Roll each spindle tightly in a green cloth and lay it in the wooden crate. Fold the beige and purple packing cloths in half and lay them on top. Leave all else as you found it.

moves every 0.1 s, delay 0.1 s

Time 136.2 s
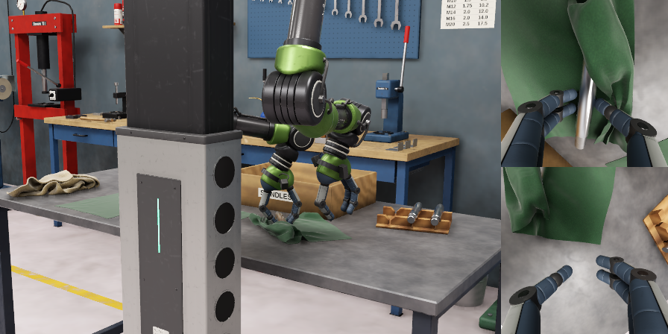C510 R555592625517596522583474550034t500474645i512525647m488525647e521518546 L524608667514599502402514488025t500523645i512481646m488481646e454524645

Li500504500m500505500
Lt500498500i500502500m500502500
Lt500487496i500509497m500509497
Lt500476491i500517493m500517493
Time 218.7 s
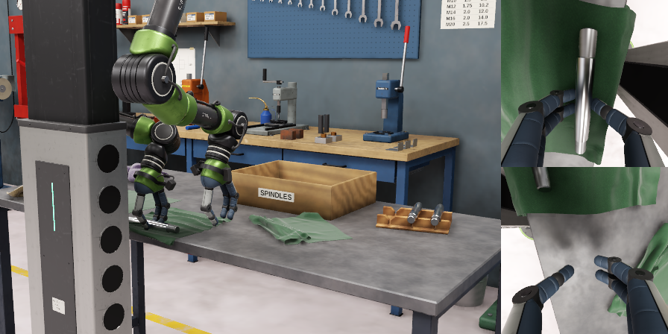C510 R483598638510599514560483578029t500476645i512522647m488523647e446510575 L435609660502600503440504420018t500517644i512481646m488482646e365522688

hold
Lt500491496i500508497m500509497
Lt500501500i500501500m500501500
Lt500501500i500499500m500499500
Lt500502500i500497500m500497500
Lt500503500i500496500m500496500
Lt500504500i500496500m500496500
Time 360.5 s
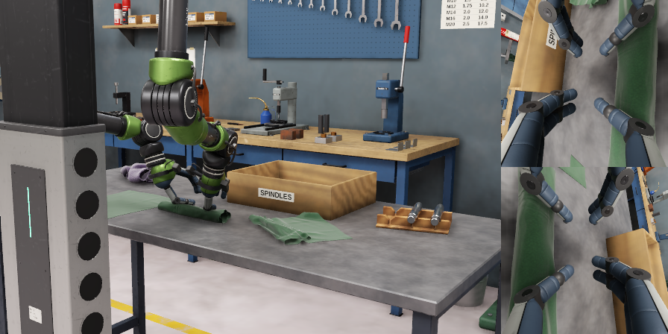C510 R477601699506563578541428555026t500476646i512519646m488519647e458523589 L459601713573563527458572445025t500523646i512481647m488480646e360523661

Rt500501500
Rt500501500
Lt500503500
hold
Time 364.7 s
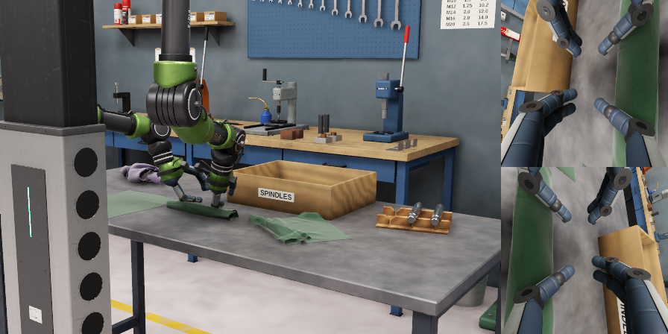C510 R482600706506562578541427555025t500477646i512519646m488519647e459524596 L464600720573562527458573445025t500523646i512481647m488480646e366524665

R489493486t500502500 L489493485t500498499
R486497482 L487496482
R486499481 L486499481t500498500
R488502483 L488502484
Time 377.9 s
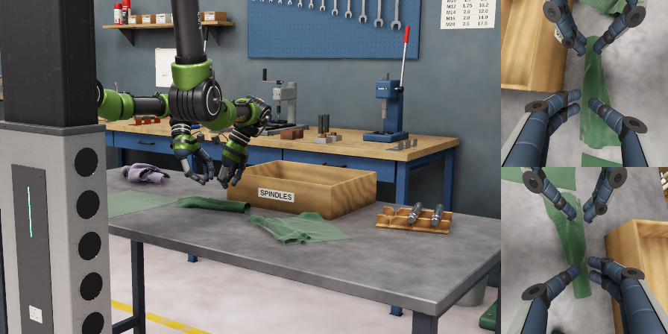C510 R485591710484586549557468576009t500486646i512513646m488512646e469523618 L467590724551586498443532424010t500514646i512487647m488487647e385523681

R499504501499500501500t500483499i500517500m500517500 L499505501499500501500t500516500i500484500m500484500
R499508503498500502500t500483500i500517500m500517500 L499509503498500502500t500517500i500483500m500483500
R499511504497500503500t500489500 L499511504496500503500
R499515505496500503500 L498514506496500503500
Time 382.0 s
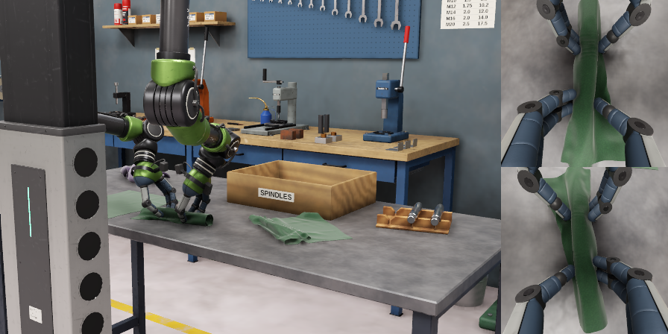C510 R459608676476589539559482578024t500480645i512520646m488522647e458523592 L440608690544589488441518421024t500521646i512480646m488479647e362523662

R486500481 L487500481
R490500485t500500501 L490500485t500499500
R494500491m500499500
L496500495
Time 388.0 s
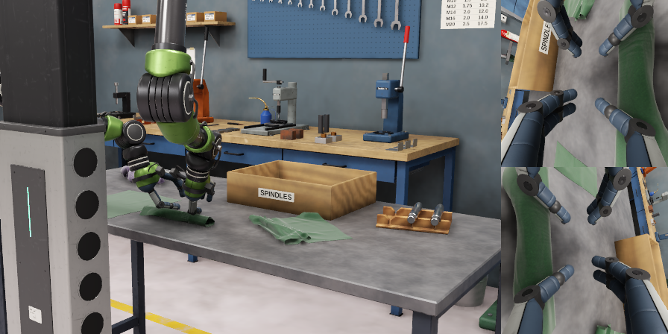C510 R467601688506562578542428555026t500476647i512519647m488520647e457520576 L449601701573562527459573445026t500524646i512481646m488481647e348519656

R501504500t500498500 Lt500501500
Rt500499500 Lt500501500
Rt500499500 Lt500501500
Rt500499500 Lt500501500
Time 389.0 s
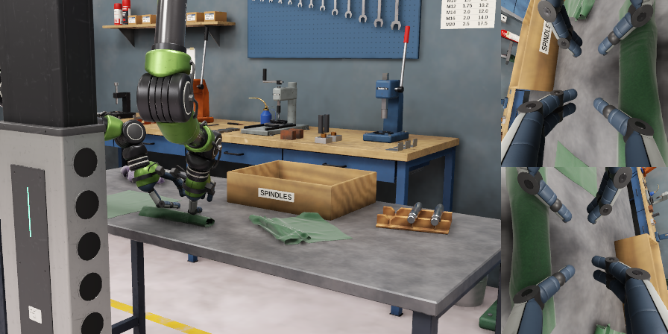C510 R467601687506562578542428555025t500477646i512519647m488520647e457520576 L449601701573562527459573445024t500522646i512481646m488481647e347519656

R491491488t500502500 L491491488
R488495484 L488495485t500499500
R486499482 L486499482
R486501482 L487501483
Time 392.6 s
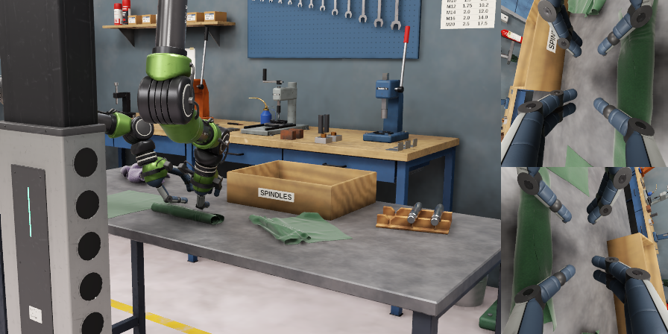C510 R472598693506562578542427554024t500478646i512519647m488520647e457521581 L454598707574562527459573445024t500522646i512481646m488481647e353521657

R486500481 L486500482
R488502484 L487503484
R491506488 L491505488
R494508493 L495508493
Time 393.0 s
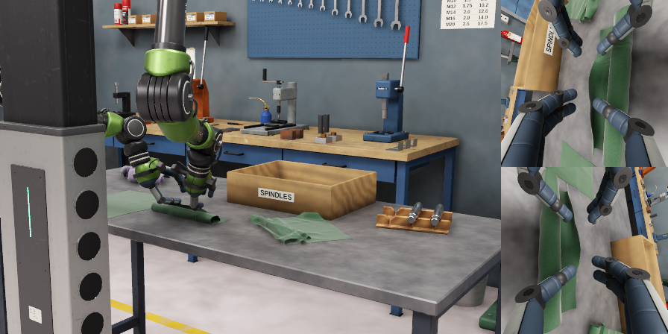C510 R468598688506562578541427554022t500480645i512519647m488520647e457519575 L449598702574562528459573445023t500521645i512481646m488481647e347519655

R497509497 L498509496
R500507500 L500507501
R503505503 L502505503
R506504507t500498501 L505504508
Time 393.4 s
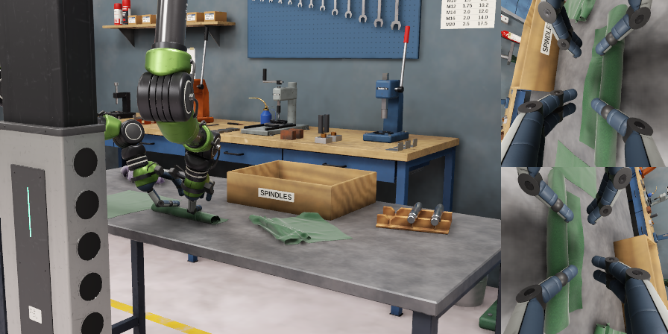C510 R467601687506561579541427554020t500482645i512519647m488520647e457519574 L449600700574561528459573445020t500518644i512481646m488481647e346519656

R509503511t500496501 L508503511t500504501
R511503515 L511503515t500505502
R513503517t500494502 L512503517t500506502
R513503517t500494502 L513503518
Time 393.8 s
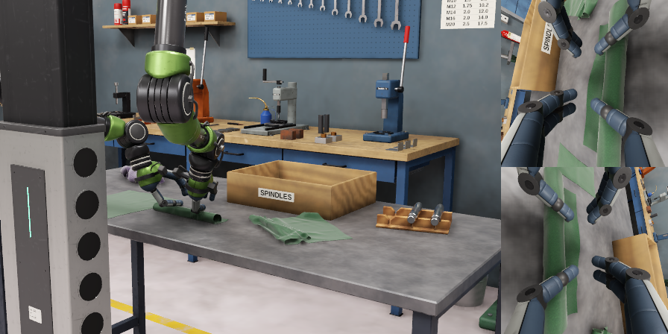C510 R470601690506561579541427554019t500483644i512519647m488520647e457520578 L451601704574561527459573445019t500517644i512481646m488481647e349520656

R513504517t500493502 L512504517t500507502
R513504517t500492502 L513504517
R513505517t500491502 L513505517t500508502
R513504517 L513504517t500508502
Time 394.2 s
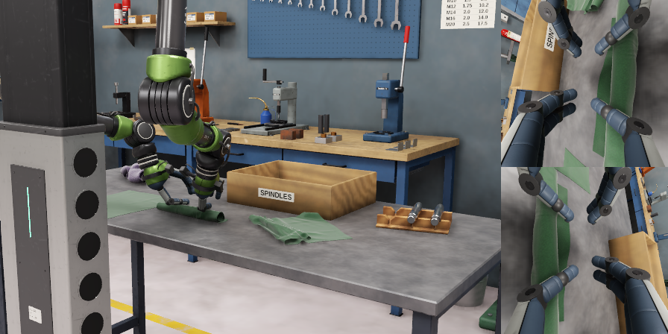C510 R474601696506562578542427554019t500483645i512519647m488520647e457522584 L456601709574562527459573445020t500518645i512481646m488481647e355522659

R513504517t500491502 L512504518t500509502
R511504515t500492502 L511504516
R509503512t500493502 L508504513t500508502
R505503508 L505504508
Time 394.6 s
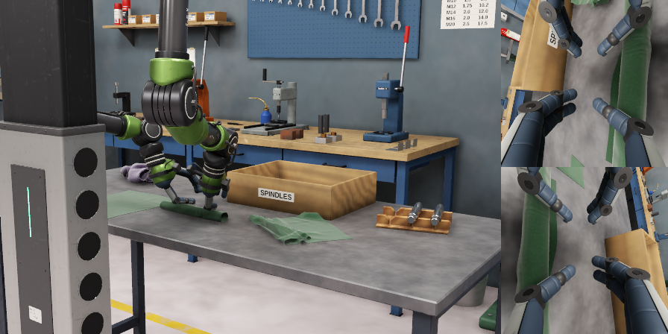C510 R478601701506562578542428555024t500478646i512519647m488520647e458523590 L460601715574562527459573445023t500521646i512481646m488481647e360523661

L502503504t500506501
Rt500497500
R500503500 Lt500504500
Rt500499499 Lt500503500
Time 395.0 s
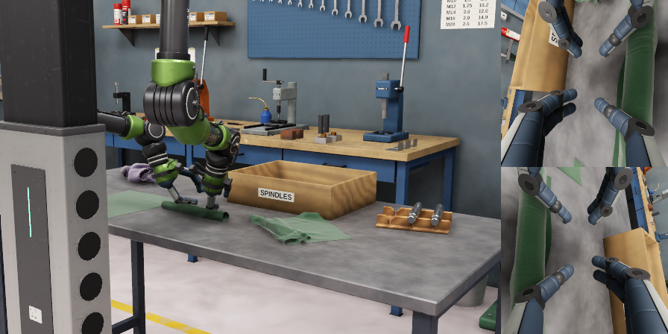C510 R479601702506563578542428555026t500476647i512519647m488520647e458523592 L461601716573562527459573445025t500523647i512481646m488481647e362523663

Rt500499499
R499502500t500499499 Lt500502500
R499499499t500499500 L498499499
R498495498t500499500 L497495498t500502500
R497491496 L496491496t500502500
R494488493t500501500 L494489493t500501500
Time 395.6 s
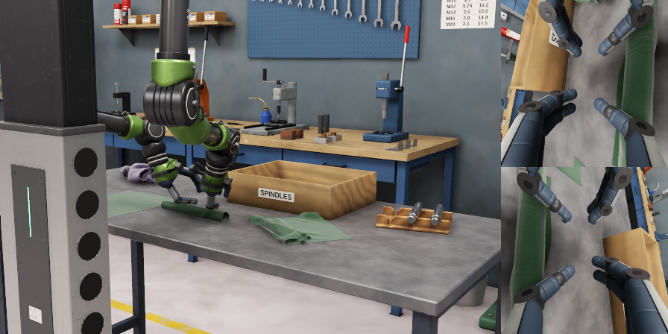C510 R479601702506563578542428555025t500477646i512519647m488520647e458523592 L461601716573562527459573445025t500523646i512481646m488481647e362523662

R491490488t500502500 L491491489t500498500
R488495485 L488495485t500497500
R487499482t500502500 L487498482
R487501483 L487501482
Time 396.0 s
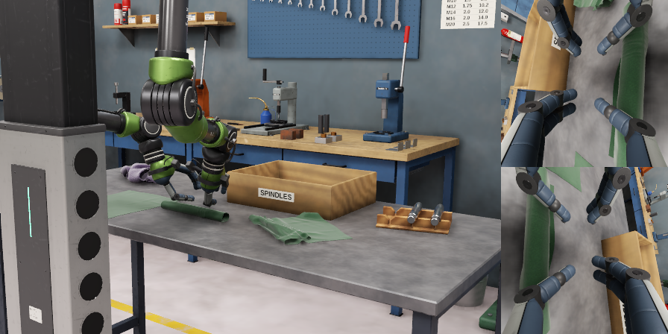C510 R476598700506562578541427554024t500478646i512519647m488520647e457523587 L458598713574562527459573445024t500523646i512481646m488481647e358522660

R490504486 L490503486t500499500
R493506491 L493506491
R496509495 L497508495
R499508498 L499509498
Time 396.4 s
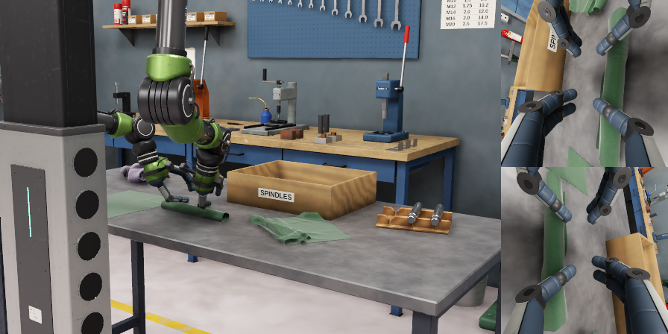C510 R473599695506562578541427554022t500480646i512519647m488520647e457521582 L455599709574562528459573445023t500521646i512481646m488481647e354521658

R501506502 L501507501
R504504505 L503504505t500502500
R507503509t500496501 L507503509t500504501
R510503513 L510503513t500506501
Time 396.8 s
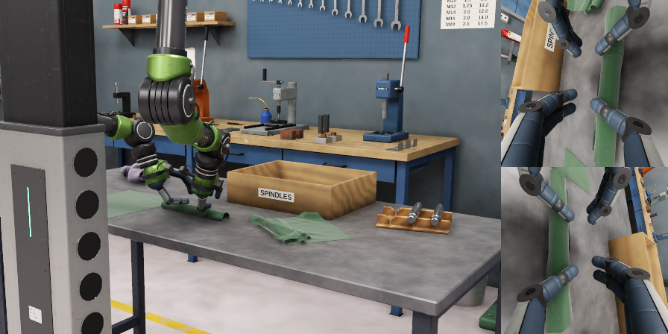C510 R473601695506561579541427554019t500483645i512519647m488520647e457522583 L455601709574561528459573445018t500517645i512481646m488481647e354521658

R512503515t500494501 L512503516
R512503517 L512503517t500507502
R513504516t500493502 L512504517t500508502
R512504516t500492502 L511504516t500508502
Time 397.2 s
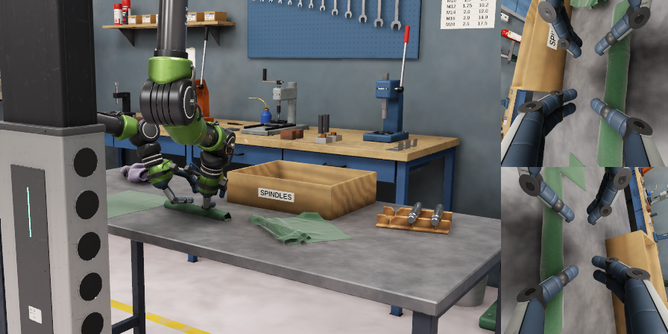C510 R476601699506562578541427554019t500483644i512519647m488520647e458523588 L458601713574562527459573445019t500517644i512481646m488481647e359523661

R510504513 L510504514t500509502
R508505511t500492502 L507504511
Rt500492502 Lt500509503
Rt500492502 L502505504t500509503
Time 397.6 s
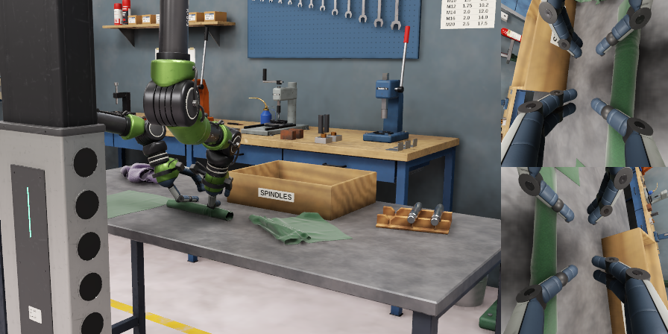C510 R480601704506562578542427555021t500481645i512519647m488520647e459524593 L462601717574562527459573445020t500518644i512481646m488481647e363523663

Rt500492502 Lt500509503
Rt500492502 Lt500509502
Rt500492502 Lt500509502
hold
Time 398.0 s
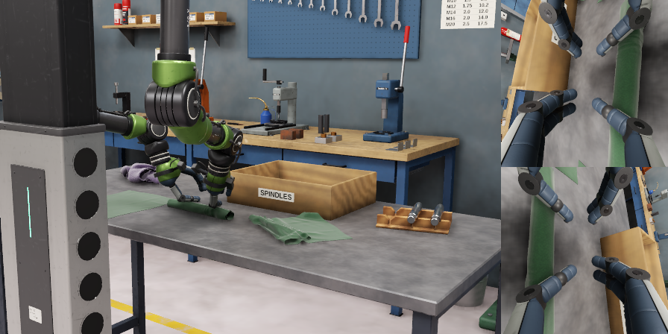C510 R481601705506562578542427555022t500480646i512519647m488520647e459524594 L462601718573562527459572445022t500520646i512481646m488481647e364524664

R499500499 L499501500
R499494499 L499495500t500510501
R499492499t500493501 L499492500
Lt500507501
Rt500499500 L499496499t500503500
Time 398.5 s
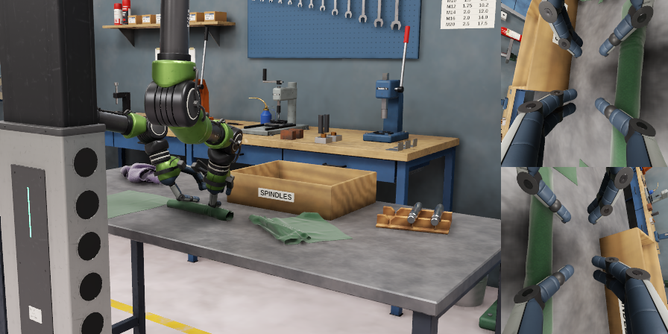C510 R480600704506562578542428555027t500475647i512519647m488520647e459524593 L462599718573562527459572445028t500526646i512481646m488481647e364524664

R499498499t500505499 Lt500497500
Rt500506499 Lt500493499
Rt500506499 Lt500493499
Rt500503499 Lt500495499
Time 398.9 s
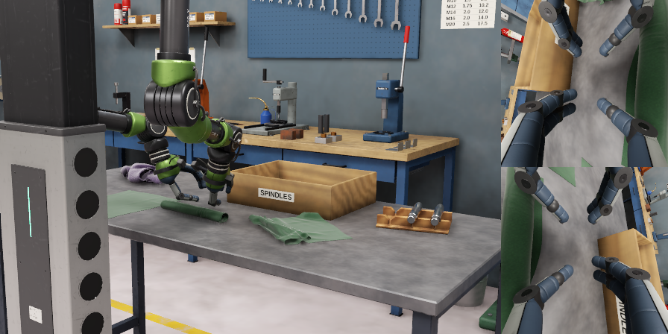C510 R480599705506562578541427554026t500476646i512519647m488520647e458524593 L462599718574562527459573445028t500526647i512481646m488481647e363524663

hold
hold
Lt500499500
hold
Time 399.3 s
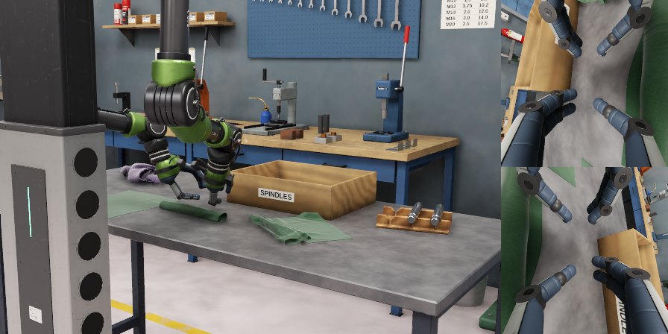C510 R480599705506562578541427554023t500479646i512519647m488520647e458524593 L462599718574562527459573445023t500521646i512481646m488481647e363523663

hold
hold
R498499500498500501500t500495500i500505500m500505500 L494498502500500502500
R497498500495501502500t500491500i500510500m500509500 L489495504499499503500
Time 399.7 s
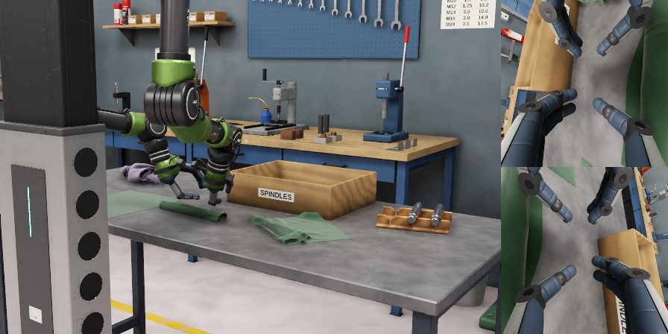C510 R480599705506562578541427554023t500479645i512519647m488520647e458524593 L462599718574562527459573445022t500521646i512481646m488481647e363523663

R495497500491502503500 L480491507498498505500
R493496500487504504500 L474488510497497507500
R491495499484505505500 L467485511496497508500
R490494498482505505500t500499500 L462483511496496509500
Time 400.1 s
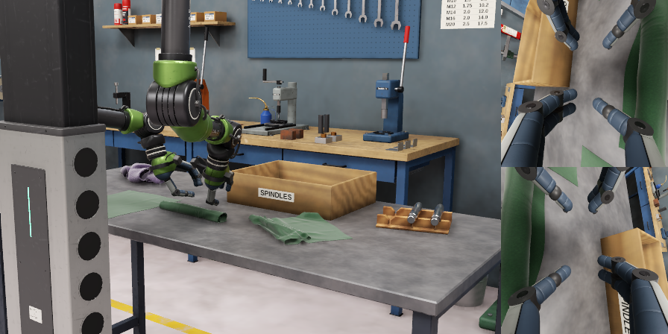C510 R479598705506568573545433559040t500471646i512528647m488528647e459524595 L457596720570566527457570443022t500521646i512481646m488481647e362523661

R490494497481506505500 L459482510495496510500
R489496496480506504500 L458482508495495510500
R488501498479506504500 L458483508496495510500
R487506500479505504500 L457484506496494509500
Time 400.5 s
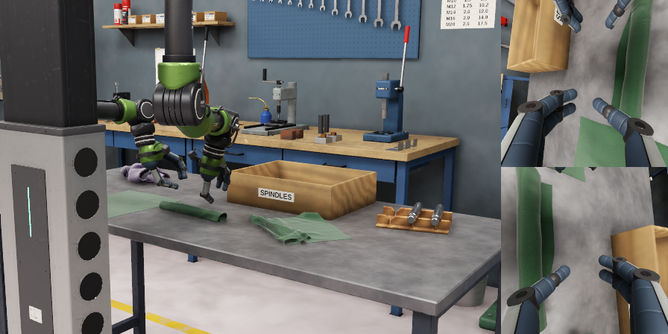C510 R476597704506582557552449568041t500470646i512529647m488529647e462524602 L444591724562574526452562438022t500521646i512481646m488481647e361523657

R486509502479505505500 L457484505497494509500
R485509502480505505500 L457485504496494509500
R485507502480505504500 L457485501496494509500
R485505501480505503500 L457485499496494508500
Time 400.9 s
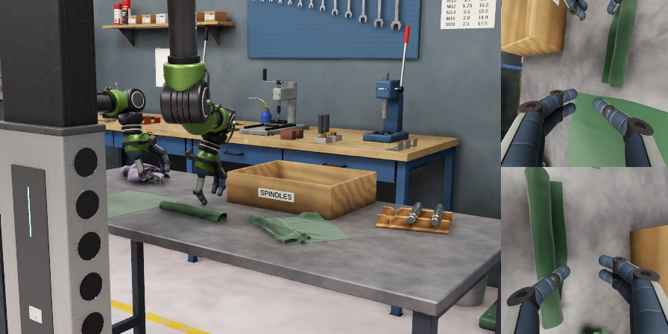C510 R472599703505592539558466574041t500470646i512529647m488529647e464524613 L432587726554580527451555433022t500521646i512481646m488481647e361522652

R485501501480504502500 L460485497496494507500
R486499500482503501500 L463485496497494507500
R489497500485502501500 L470488496497495506500
R492497499489502500500 L477490496498496505500
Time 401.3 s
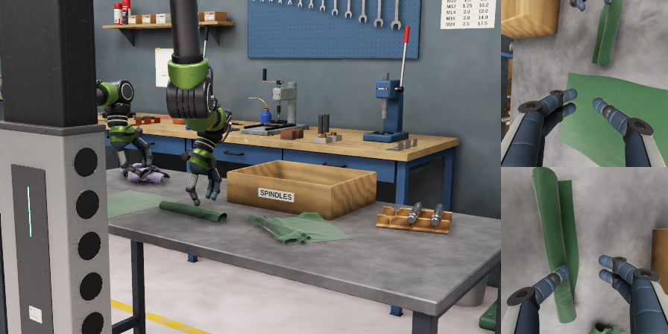C510 R467601704503599515563486577041t500470646i512529647m488529647e465522626 L417581726544586526451547426022t500521646i512481646m488481647e362520647

R495497499493501500500
L494497497
L498499498
hold
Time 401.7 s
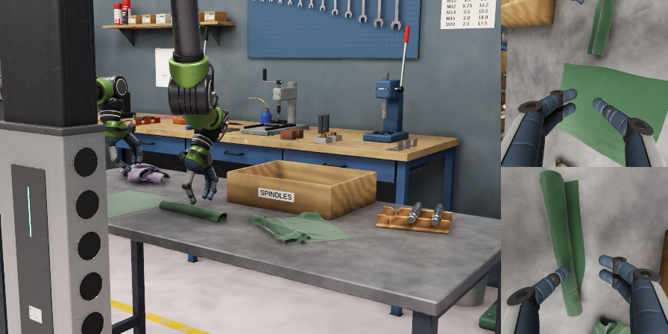C510 R465600703504600504564494577041t500470646i512529647m488529647e465521631 L411579725539588526452543424022t500521646i512481646m488481647e362520645

hold
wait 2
R492499489498500501500
R485499478497500502500
R478499470
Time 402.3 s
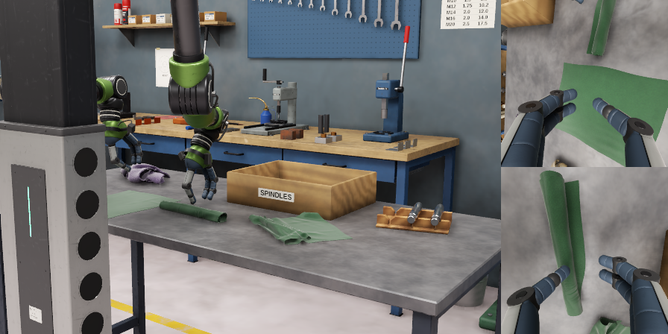C510 R464600703503600504564495577041t500470646i512529647m488529647e465521631 L411579725539588526452543424022t500521646i512481646m488481647e362520645

R476499468
R476500470
R479502474
R484506481500500501500
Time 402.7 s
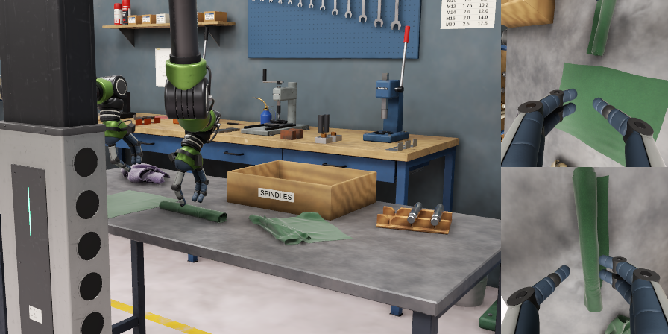C510 R458600695502600502564498577041t500470646i512529647m488529647e463523622 L411579725539588526452543424022t500521646i512481646m488481647e362520645

R490508487
R495509494
R499508497
R501505501
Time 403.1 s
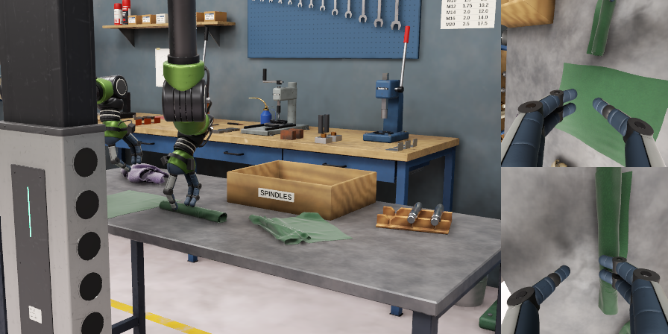C510 R453602689501600502564498577041t500470646i512529647m488529647e463524618 L411579725539588526452543424022t500521646i512481646m488481647e362520645

R503502503
R505499505
R506498506
R507497507
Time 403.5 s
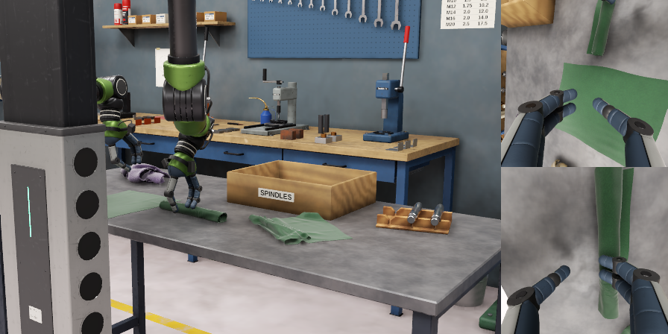C510 R453604689501600501564498577041t500470646i512529647m488528647e463524619 L411579725539588526452543424022t500521646i512481646m488481647e362520645

R507498508m500501500
R507499508
R507499508i500501500
R507500507m500502500
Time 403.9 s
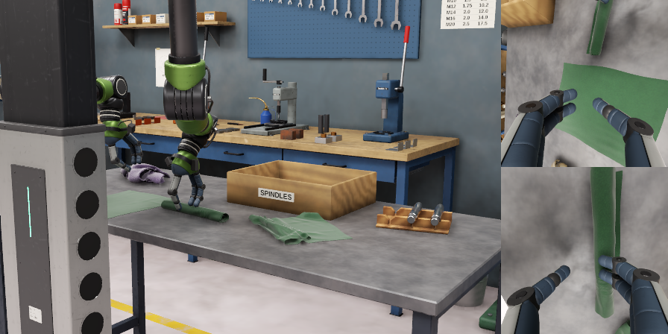C510 R456603692501600502564498577041t500470646i512528647m488528647e463523622 L411579725539588526452543424022t500521646i512481646m488481647e362520645

R507500508
R507501508i500502500
R507501508
R507501507
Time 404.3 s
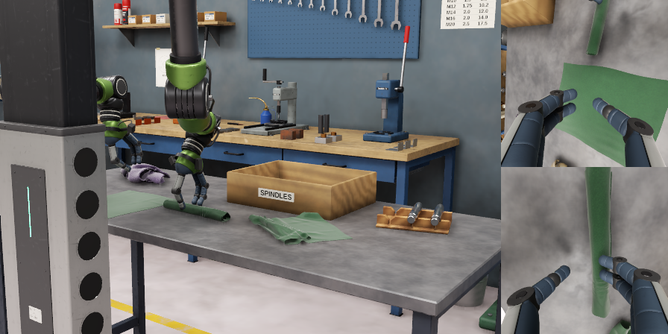C510 R458603695501600502564498577041t500470646i512529646m488529646e464523625 L411579725539588526452543424022t500521646i512481646m488481647e362520645

R507501507
R506501506
R505501505i500499500m500499500
hold
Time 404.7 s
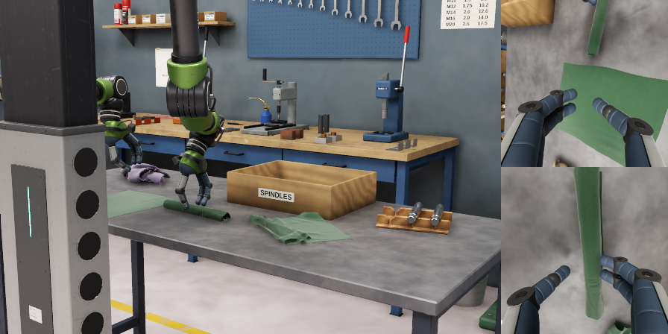C510 R460603698501600502564498577042t500470646i512530646m488530646e465522628 L411579725539588526452543424022t500521646i512481646m488481647e362520645

hold
hold
hold
R501499501501500499500
R502499503502500498500
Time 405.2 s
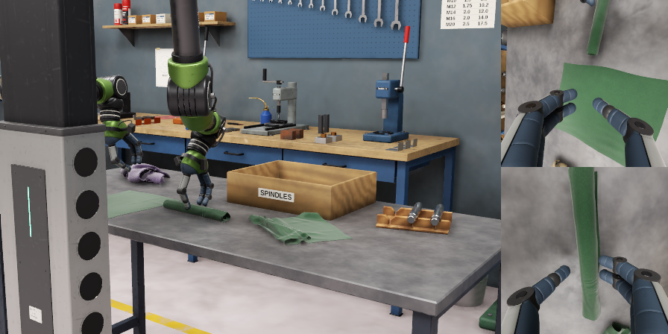C510 R461603698501600502564498577041t500470646i512529646m488529646e465522629 L411579725539588526452543424022t500521646i512481646m488481647e362520645

R502500504504500497500
R502501503505500496500
R501505501506500495500
R501508500505500495500
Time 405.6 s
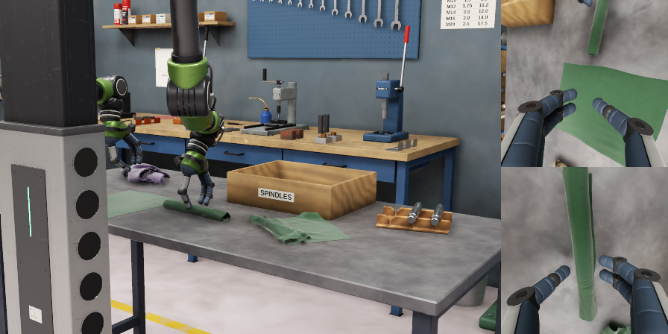C510 R462604700504600506564493577041t500470646i512529646m488529646e465522628 L411579725539588526452543424022t500521646i512481646m488481647e362520645

R500510499504500496500
R500511499503500497500
R500510499
R500507499
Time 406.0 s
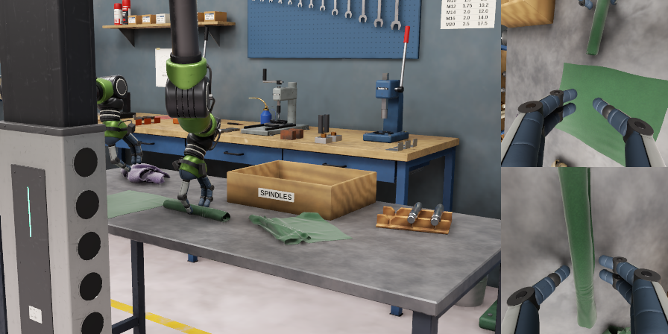C510 R462607700509599510563487576041t500470646i512529646m488529646e464522626 L411579725539588526452543424022t500521646i512481646m488481647e362520645

R500504499501500500500
hold
hold
hold
